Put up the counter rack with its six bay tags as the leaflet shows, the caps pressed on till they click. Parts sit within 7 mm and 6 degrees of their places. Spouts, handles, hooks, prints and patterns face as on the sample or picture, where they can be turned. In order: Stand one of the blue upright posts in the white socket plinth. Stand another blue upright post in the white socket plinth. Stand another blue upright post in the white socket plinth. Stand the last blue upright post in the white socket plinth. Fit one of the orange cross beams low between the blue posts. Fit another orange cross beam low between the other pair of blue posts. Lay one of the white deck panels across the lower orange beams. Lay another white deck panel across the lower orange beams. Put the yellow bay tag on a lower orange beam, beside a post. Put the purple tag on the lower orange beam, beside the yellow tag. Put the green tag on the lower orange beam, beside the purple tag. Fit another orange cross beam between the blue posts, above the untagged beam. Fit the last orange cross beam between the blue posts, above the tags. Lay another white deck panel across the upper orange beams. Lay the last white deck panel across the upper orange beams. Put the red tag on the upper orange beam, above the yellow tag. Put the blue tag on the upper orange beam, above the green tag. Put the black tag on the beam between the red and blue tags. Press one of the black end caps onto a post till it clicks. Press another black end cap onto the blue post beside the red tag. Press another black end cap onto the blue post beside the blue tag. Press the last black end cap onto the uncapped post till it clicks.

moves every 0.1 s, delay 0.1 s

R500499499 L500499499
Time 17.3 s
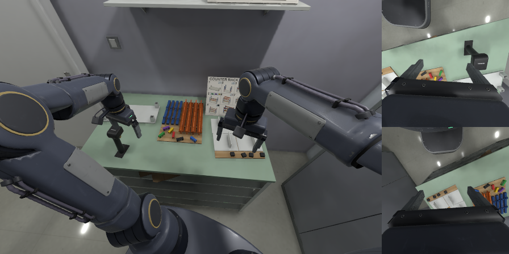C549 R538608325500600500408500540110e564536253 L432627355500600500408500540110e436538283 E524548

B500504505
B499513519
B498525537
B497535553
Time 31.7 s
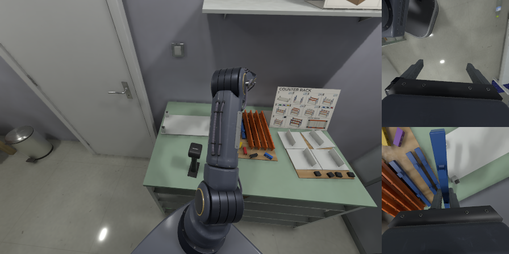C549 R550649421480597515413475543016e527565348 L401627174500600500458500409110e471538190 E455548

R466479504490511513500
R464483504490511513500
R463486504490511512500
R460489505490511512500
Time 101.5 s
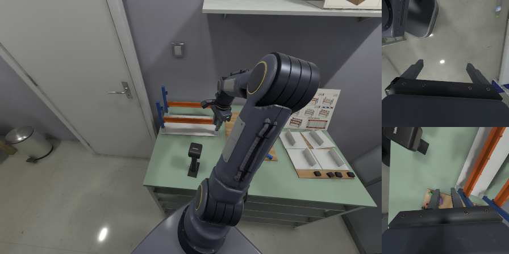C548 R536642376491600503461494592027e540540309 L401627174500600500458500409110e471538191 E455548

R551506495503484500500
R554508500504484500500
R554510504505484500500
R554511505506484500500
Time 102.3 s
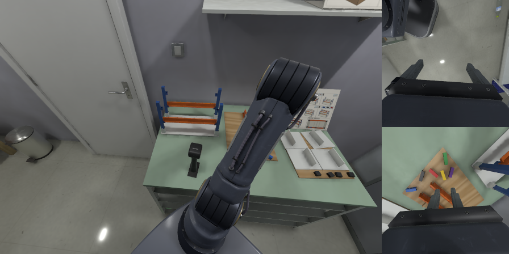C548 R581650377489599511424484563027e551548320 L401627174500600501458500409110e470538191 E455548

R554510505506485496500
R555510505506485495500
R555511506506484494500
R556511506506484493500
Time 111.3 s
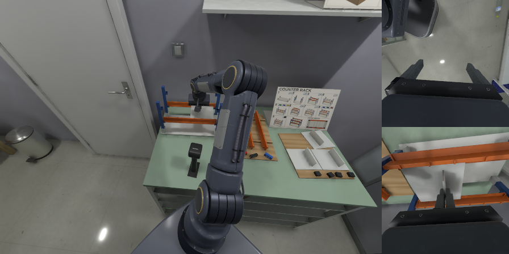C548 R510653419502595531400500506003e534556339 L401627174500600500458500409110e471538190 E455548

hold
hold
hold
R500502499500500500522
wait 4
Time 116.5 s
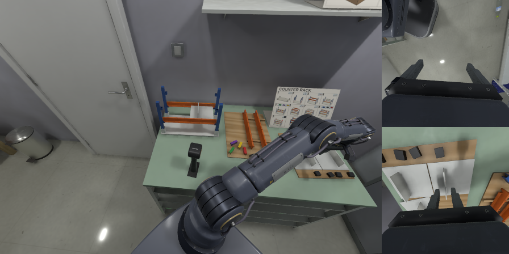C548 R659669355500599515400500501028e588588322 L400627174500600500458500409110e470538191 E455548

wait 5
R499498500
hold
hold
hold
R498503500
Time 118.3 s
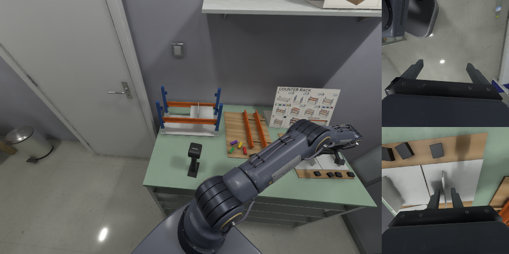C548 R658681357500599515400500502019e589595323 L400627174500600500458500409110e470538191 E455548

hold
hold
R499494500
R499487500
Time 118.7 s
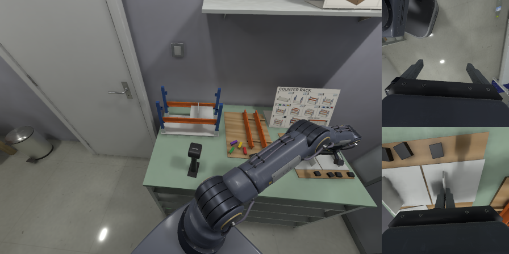C548 R658680357500599515400500501003e589595323 L400627174500600500458500409110e470538190 E455548

R499477500
R496469501
R489464505
R480466510
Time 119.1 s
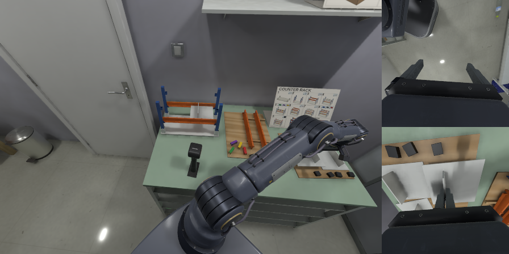C548 R657669357500599515400500502003e586587323 L400627174500600500458500409110e470538191 E455548

R469467516
R462470519
R457470522
R455470523
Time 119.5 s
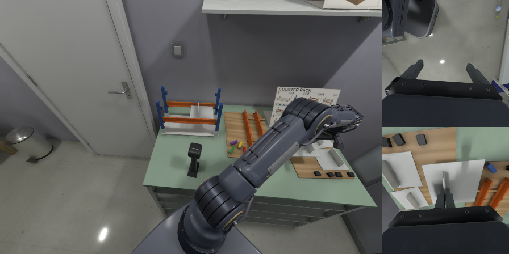C548 R642657365500599516400500502003e575571326 L400627174500600500458500409110e470538191 E455548

R455470523
R455471523500501500500
R455471523
R454471524
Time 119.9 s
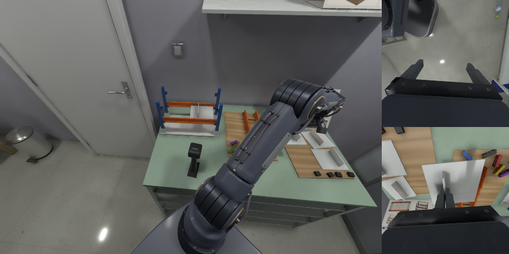C548 R623645375501599516400501503003e562559326 L401627174500600500458500409110e470538190 E455548

R456471523
R455471523
R456471522
R455471523
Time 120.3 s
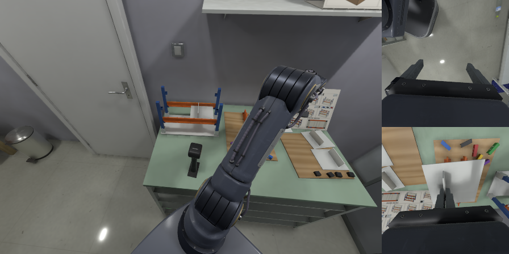C548 R605633385501599515400500503003e552551323 L401627174500600500458500409110e470538190 E455548

R455471523500501501500
R455471523
R456471523
R456472523501500500500
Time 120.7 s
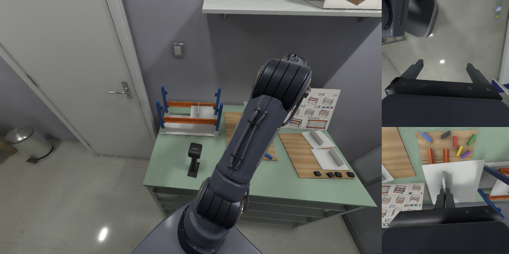C548 R586621395500599515400500504003e545547321 L401627174500600500458500409110e470538190 E455548

R454472523
R454474522
R455480520
R453485519500501500500
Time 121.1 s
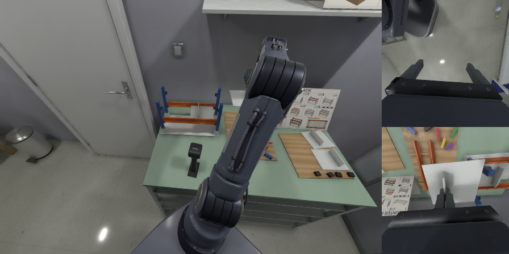C548 R568611404501599516400500504003e542545321 L401627174500600500458500409110e471538190 E455548

R450491517
R451496514
R448502513
R448507511
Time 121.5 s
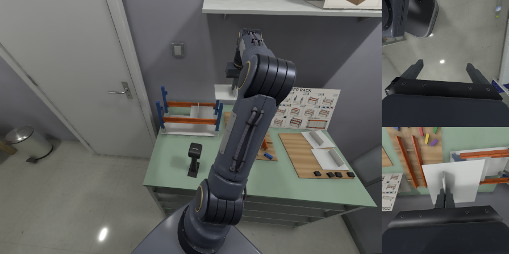C549 R546609411501599516400500505003e537546324 L401627174500600500458500409110e471538190 E455548

R448512509
R446514508
R445516508
R447517507
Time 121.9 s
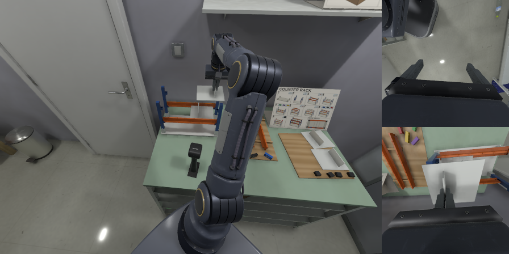C549 R524615415501599516400500505003e532547328 L401627174500600500458500409110e471538190 E455548

R447517507501501501500
R447516507
R448515507
R452514507500500500500e481513518
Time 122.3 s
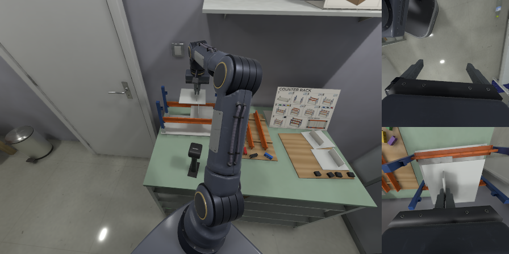C549 R501623418501599516400500506003e524551335 L401627174500600500458500409110e471538190 E455548

R464511505e486511514
R477507503
R490501500
R498499499
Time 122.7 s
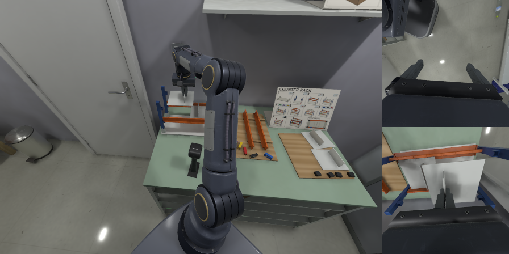C549 R490626419501599516400500506003e520554339 L401627174500600500458500409110e471538190 E455548

hold
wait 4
R501499499
hold
R501499498
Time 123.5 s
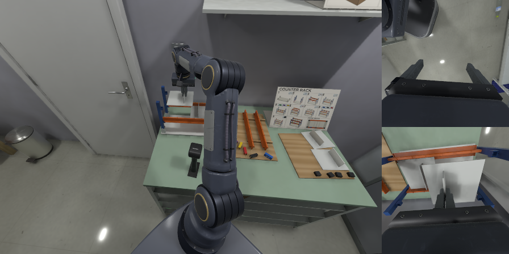C549 R491626419501599516400500506003e520554339 L401627174500600500458500409110e471538190 E455548

hold
R501499499
hold
R500502500
R500506499
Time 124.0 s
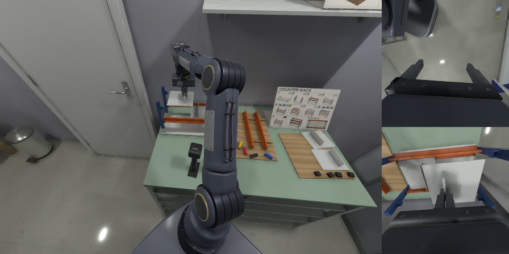C549 R491627419501599516400500506003e520554339 L401627174500600500458500409110e471538190 E455548

R499514499
R498523500
R496528500
R493529500
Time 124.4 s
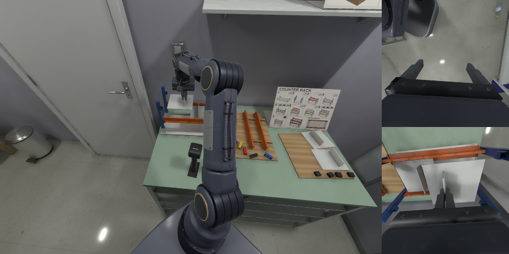C549 R490636420501599516400500506003e519556341 L401627174500600500458500409110e471538190 E455548

R492524500
R492522499500500500500
R495519499
R498517499
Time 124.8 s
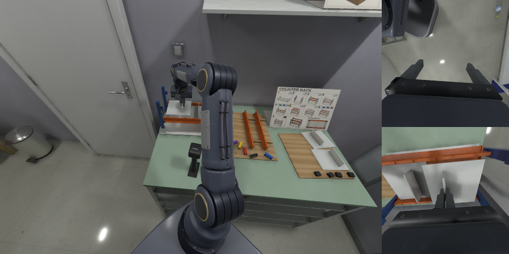C549 R487646420501599516400500506003e517559344 L401627174500600500458500409110e471538190 E455548

R500515499
R500513500
R500512499
R501508499
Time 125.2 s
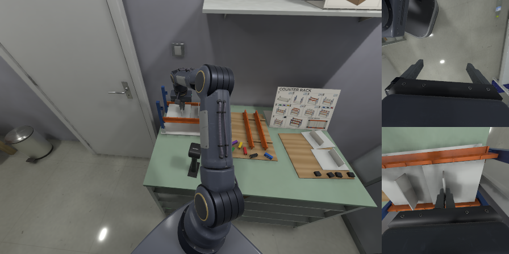C549 R487653420501599516400500506003e516562346 L401627174500600500458500409110e471538190 E455548

R501503499
hold
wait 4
R501501499500500500522
hold
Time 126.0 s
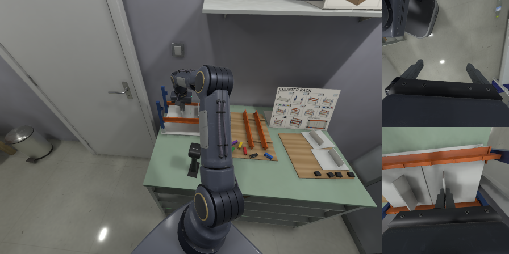C548 R487653420501599515400500506003e516562347 L401627174500600500458500409110e471538190 E455548

hold
hold
hold
R500499499
R500496499
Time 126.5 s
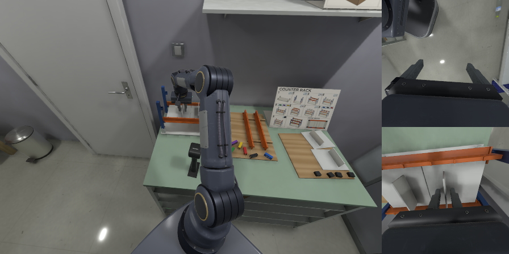C549 R487654420501599515400500506025e516562347 L401627174500600500458500409110e471538190 E455548

R500491499
R500483497
R500474495
R501471486501502500500
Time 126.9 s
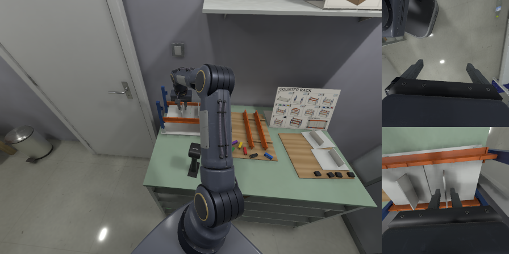C549 R487647419501599516400500506025e516559344 L401627174500600500458500409110e471538190 E455548

R502475473501503500500
R505480462500505500500
R509486458500506499500
R514492457500506499494
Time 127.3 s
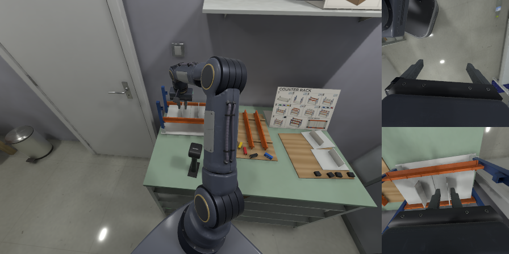C549 R489639405502599516401500513025e521549333 L401627174500600500458500409110e471538190 E455548

R520497461501506500500
R527502467500506500500
R533507473500506500500
R539512479500506500500
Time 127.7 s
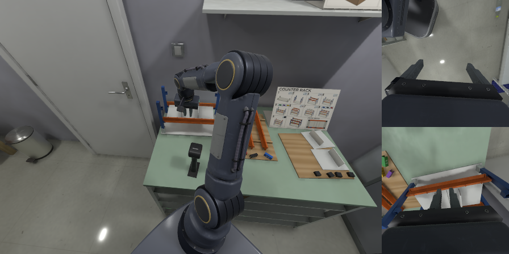C548 R499640391504598517402500521019e528543322 L401627174500600500458500409110e471538191 E455548

R545516483501507500500
R548518487501507500500
R549519488500506499500
R550520488500506499500
